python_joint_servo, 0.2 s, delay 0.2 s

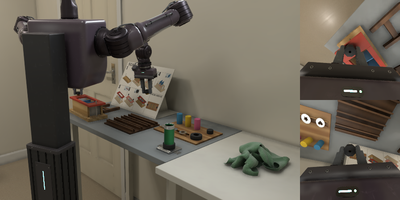R joints 120 37 -125 118 -66 7 -11, 440 -167 176, 10 -4 -99, 5 100 -3, 29. L joints 108 54 -126 101 -67 7 153, 471 302 114, 0 0 -100, 31 -95 0, 29. Torso joints 816. Base. Camera -1074 -900 570, 87 41 -25, 43 -90 0
right.servo_j([2.089, 0.653, -2.184, 2.058, -1.151, 0.120, -0.200])
right.gripper.move(0.029)
left.servo_j([1.893, 0.950, -2.201, 1.769, -1.175, 0.114, 2.668])
left.gripper.move(0.029)
torso.move(0.816)
base.move(0.000, 0.000, 0.000)

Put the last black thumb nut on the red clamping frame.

right.servo_j([2.095, 0.435, -2.143, 2.054, -1.091, 0.168, -0.714])
right.gripper.move(0.000)
left.servo_j([1.893, 0.951, -2.202, 1.769, -1.173, 0.113, 2.667])
left.gripper.move(0.000)
torso.move(0.815)
